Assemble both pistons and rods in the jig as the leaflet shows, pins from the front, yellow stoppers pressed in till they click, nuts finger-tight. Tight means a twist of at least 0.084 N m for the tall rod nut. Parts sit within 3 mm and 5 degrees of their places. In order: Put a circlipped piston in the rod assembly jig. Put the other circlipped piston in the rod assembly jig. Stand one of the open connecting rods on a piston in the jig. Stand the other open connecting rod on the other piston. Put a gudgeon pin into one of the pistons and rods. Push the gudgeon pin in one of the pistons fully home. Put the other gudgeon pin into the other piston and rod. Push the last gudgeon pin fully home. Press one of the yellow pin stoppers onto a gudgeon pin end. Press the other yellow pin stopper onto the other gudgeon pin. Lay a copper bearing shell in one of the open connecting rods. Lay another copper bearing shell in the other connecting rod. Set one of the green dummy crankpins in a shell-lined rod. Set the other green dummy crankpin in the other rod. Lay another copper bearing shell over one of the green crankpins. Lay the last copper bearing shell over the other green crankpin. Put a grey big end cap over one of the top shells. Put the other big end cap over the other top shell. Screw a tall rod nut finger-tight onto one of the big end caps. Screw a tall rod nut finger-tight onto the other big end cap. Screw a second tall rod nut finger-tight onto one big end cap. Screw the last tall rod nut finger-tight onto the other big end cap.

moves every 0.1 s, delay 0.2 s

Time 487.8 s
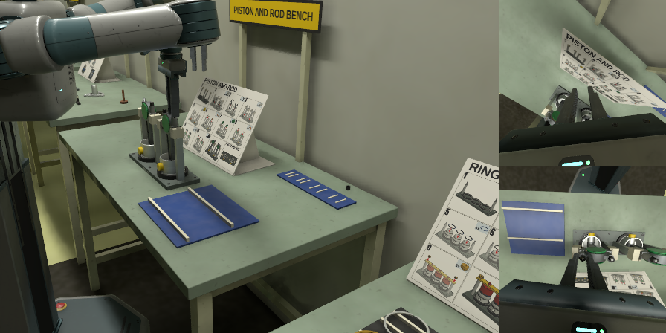C522 R438594582500600500438500579021e464519502 L451573660500600499598500479026e386514713

R499499499500421500500
R499500499500421499500
R499500499500421500500
R498500499500421500500
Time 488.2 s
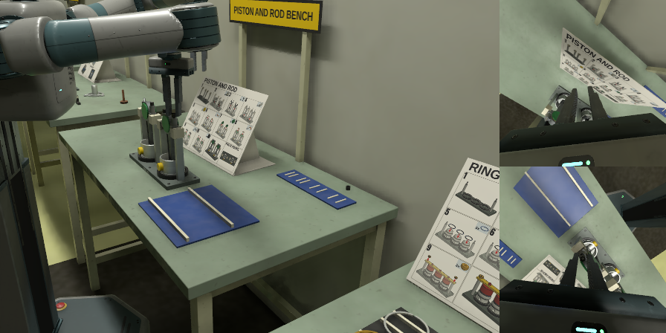C522 R438594582500600500400500508021e464521502 L451573660500600499598500479026e386514713

R499499499500421500500e501506499
R499499499500421500500
R499499499500422500500
R499499499500422500500
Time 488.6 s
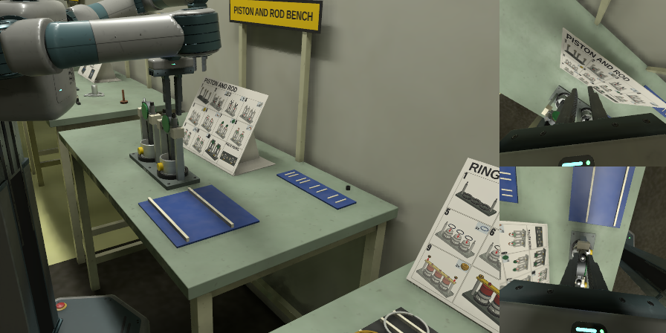C522 R438594582500600499427499431021e464523502 L451573660500600499598500479026e386514713

R499499499501421500500
R499499499501421500500
R499499498501421500500
R499499498500421500500e500504501
